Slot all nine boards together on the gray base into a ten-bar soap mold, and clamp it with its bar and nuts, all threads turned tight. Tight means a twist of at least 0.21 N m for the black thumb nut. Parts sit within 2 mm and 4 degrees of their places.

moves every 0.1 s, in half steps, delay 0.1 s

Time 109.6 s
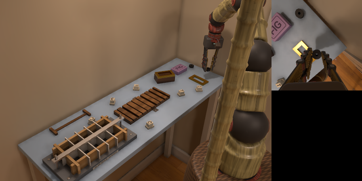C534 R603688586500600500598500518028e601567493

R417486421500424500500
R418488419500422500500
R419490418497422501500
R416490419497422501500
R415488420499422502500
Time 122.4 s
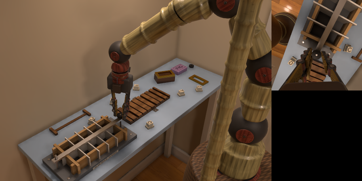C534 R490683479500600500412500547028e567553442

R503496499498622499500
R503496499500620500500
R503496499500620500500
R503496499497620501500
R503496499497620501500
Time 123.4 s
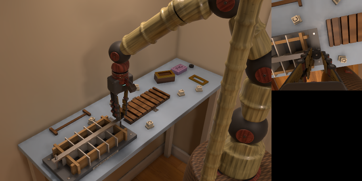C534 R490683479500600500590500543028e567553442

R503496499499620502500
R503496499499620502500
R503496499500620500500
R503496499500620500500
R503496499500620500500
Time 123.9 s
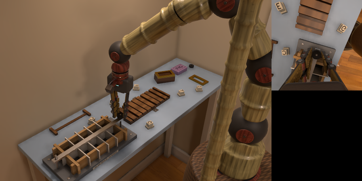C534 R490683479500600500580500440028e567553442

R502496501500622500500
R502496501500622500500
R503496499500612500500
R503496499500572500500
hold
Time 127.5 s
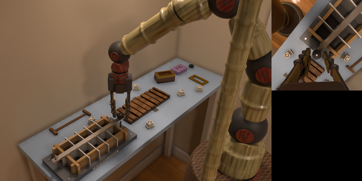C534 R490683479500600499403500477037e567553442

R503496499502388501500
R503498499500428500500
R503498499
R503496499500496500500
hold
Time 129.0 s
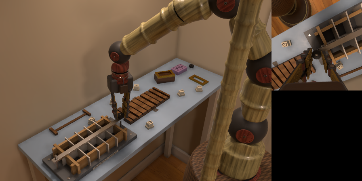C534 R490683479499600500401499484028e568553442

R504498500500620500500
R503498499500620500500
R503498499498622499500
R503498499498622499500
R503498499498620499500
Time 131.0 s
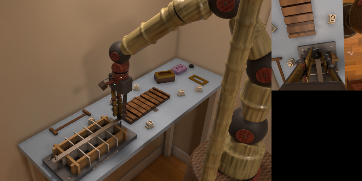C534 R490684479500600500547500412028e567553442

R503498499500612500500
R503498499500572500500
hold
hold
hold
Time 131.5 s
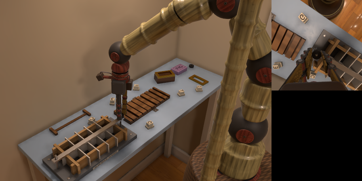C534 R490684479500600500484500401028e567553442

R503496499500498500510
R503496499500496500509
R503496499500490500500
R503496499500478500500
R503496499500442500500
R503498499500406500500
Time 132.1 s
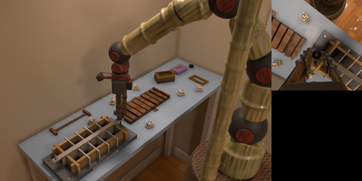C534 R490684479500600500497500400037e567553442

R503498499500390500500
R503496499500386500500
R503496499500386500500
R503496499500386500500
R503496499500386500500
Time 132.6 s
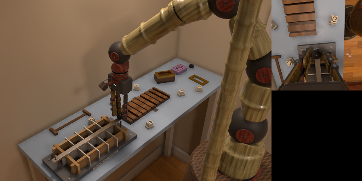C534 R490684479500600500583500444037e567553442

R503496499499386502500
R503496499499386502500
R504498500502386501500
R502498501502384501500
R503496499500384500500
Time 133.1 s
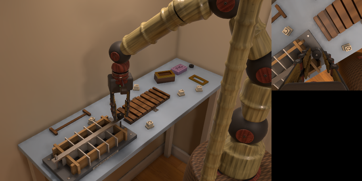C534 R490684479500600500590500543037e568553442

R503496499500386500500
R503496499502386501500
R503498499502386501500
R503496499500386500500
R503498499500386500500
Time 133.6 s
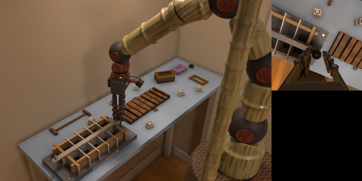C534 R490684479500600500508500600037e567553442

R503496499502386501500
R503496499502386501500
R503496499500386500500
R503498499500386500500
R503498499502386501500
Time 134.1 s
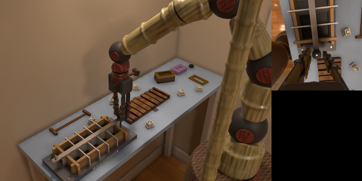C534 R490684479500600499418500557037e567553442

R503496499502386501500
R503496499500386500500
R503496499500386500500
R503496499500392500500
R503496499502432501500
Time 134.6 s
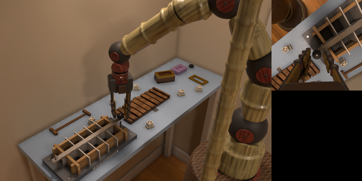C534 R490684479500600500409500458037e567553442

R503496499500474500500
hold
hold
R501498498501504503463
hold
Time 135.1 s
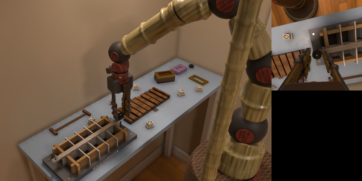C534 R490684479500600499420500441037e567553442

R503496499500506500500
R503496499500516500500
R503496499500554500500
R503496499500592500500
R503498499498612499500
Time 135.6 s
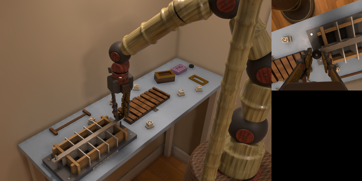C534 R490684479500600500406500465029e568553442

R503498499498616499500
R503498499500616500500
R503498499500614500500
R503498499500616500500
R503498499500616500500
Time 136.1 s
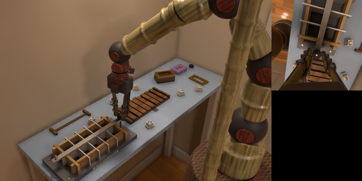C534 R490684479500600500423500564028e567553442

R503498499500616500500
R503498499500616500500
R503498499499616502500
R503498499499616502500
R503498499499616502500
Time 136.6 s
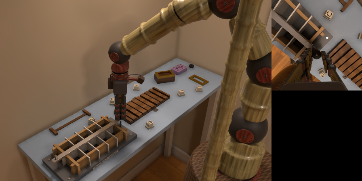C534 R490684479500600500518500598028e567553442

R503498499498616499500
R503498499497616501500
R503498499499616502500
R503498499500616500500
R503498499500616500500
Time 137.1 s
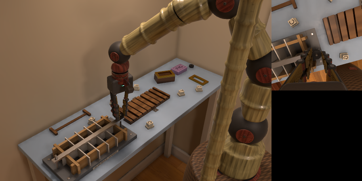C534 R490684479500600500594500533028e567553442

R503498499500616500500
R503498499500616500500
R503498499500616500500
R503498499500614500500
R503498499500614500500
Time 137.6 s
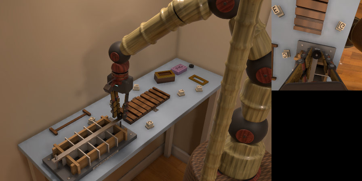C534 R490684479500600499575500434028e567553442

R503498499500616500500
R503498499500616500500
R503498499500608500500
R503498499500570500500
hold
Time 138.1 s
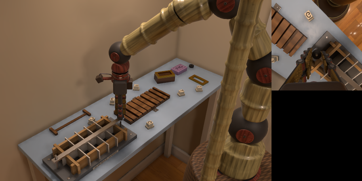C534 R490684479500600500486500401028e567553442

R503498499500504500500
hold
R503498499500500500510
R503496499500498500509
R503496499500496500500
R503496499500490500500
R503496499500478500500
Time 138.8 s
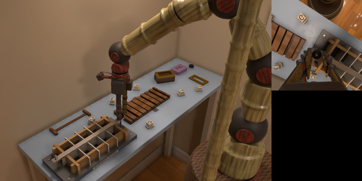C534 R490684479500600500483500402028e567553442

R503496499500442500500
R503498499500406500500
R503498499500388500500
R503496499500384500500
R503496499500384500500
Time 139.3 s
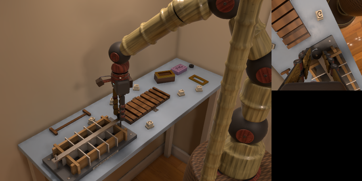C534 R490684479500600500551500414037e567553442

R503496499500384500500
R503496499500386500500
R503496499500386500500
R503496499499384502500
R503498499499392502500
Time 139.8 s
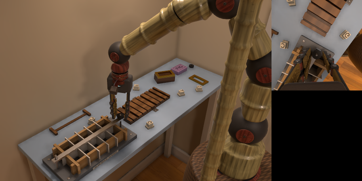C534 R490684479500600500600500501037e567553442

R502498501500432500500
R503498499502474501500
R503496499
R503496499500500500500
R503496499
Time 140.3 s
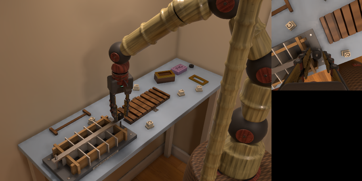C534 R490684479500600500591501542037e567553442

hold
R503496499500500500463
hold
hold
hold
hold
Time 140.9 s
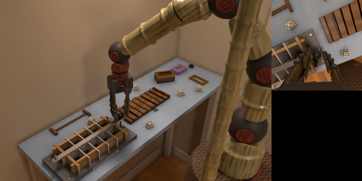C534 R490684479500600500591500542036e567553442

hold
hold
hold
R503496499500508500500
R503498499500542500500
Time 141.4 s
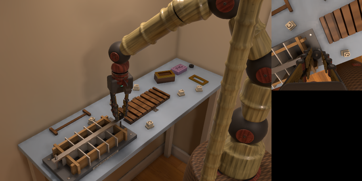C534 R490684479500600500591500541028e567553442

R503498499500578500500
R503498499500596500500
R503498499500598500500
R503498499500600500500
R503498499500600500500
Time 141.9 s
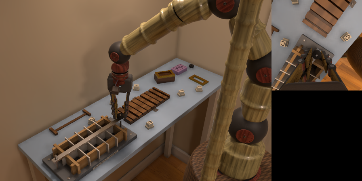C534 R490684479500600500595500470028e567553442

R503498499500600500500
R503498499500592500500
R503498499500560500500
hold
hold
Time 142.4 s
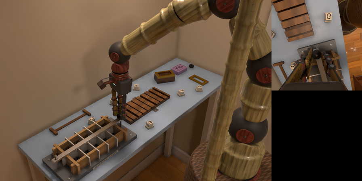C534 R490684479500600500551500414028e567553442

hold
R503498499500500500512
hold
hold
hold
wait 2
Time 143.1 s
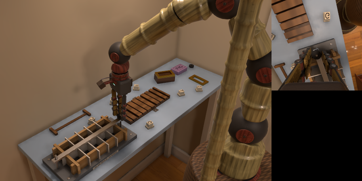C534 R490684479500600500551500414040e567553442

hold
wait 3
R504482502500500500504
R508468506
R521456524502498501500
R536456543503496499500
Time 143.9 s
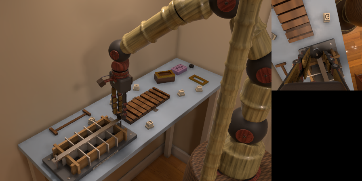C534 R491680480500600500551500414040e570552442

R551466567501494498500
R561482583501494498500
R566492590504494497500
R568496591504492497500
R569498589504492497500
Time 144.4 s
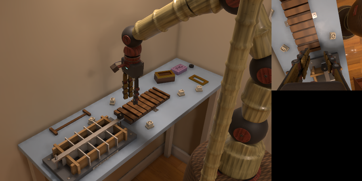C534 R505675500501600501556500417044e576551445

R569498589504492497500
R568498591506492496500
R568498591506492496500
R568498591504494497500
R570498592504494497500
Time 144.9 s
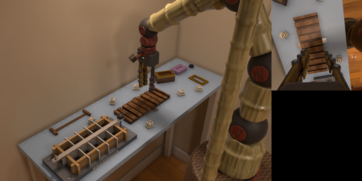C534 R522675524502600503562501421044e579552453

R569498594505492496500
R570498592505492496500
R568496591504492497500
R568496591504492497500
R568496591505492496500
